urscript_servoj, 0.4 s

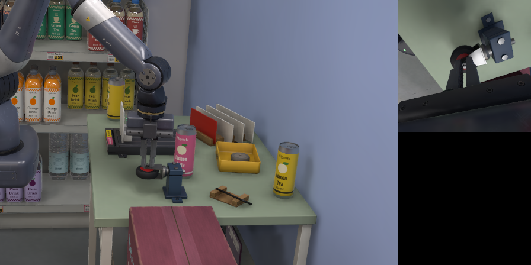R joints 27 35 92 0 53 69, 449 -194 87, 0 0 -100, 99 -11 0, 8. Torso joints 515. Base. Camera 264 -1683 712, 19 92 -34, 98 -17 8
servoj([0.4660, 0.6098, 1.6015, 0.0039, 0.9330, 1.2115])
rq_move(235)
set_torso([0.515])
set_base([0.000, 0.000, 0.0000])

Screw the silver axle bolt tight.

servoj([0.4657, 0.6108, 1.5990, 0.0008, 0.9330, 1.7836])
rq_move(202)
set_base([0.000, 0.000, -0.0003])
